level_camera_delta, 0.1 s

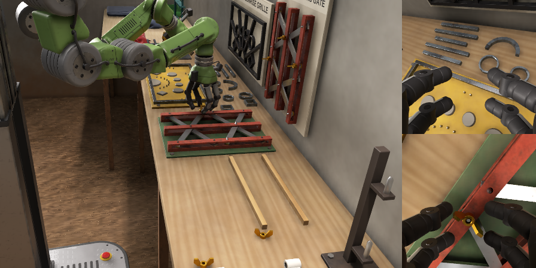R 27 541 1233, 0 100 0, 75 -1 -66, 32, tips 18 -24 147, 18 24 146, -18 24 147, -18 -24 147. L -23 407 1514, 47 64 60, 56 31 -77, 36, tips 18 26 147, 18 -26 147, -18 -26 147, -18 26 146. Base. Camera 1447, 2 46 89, 100 -5 0

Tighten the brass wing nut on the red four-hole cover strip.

R500500500500492500499t500502500i500499500m500499500r500502500 L500500500500500500501i500500500m500500500r500499500 B500500500
